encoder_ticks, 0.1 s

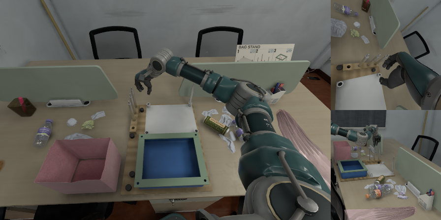R joints 67 44 -64 85 67 -61 6, 659 -160 998, 1 -1 -100, 87 50 1, 33, tips 15 23 125, 24 71 126, 7 71 126, -10 41 66, -22 40 59. Torso joints 751. Base. Head -24 49. Camera 125 -36 1470, 60 -27 -76, -41 -91 0
2807,2548,1324,3010,2814,1358,2120,33,15,23,125,24,71,126,7,71,126,-10,41,66,-22,40,59,751,0,0,2048,1775,2605

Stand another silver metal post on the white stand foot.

2815,2510,1328,2970,2886,1353,1985,33,15,23,125,24,71,126,7,71,126,-10,41,65,-21,40,59,751,0,0,2048,1775,2605
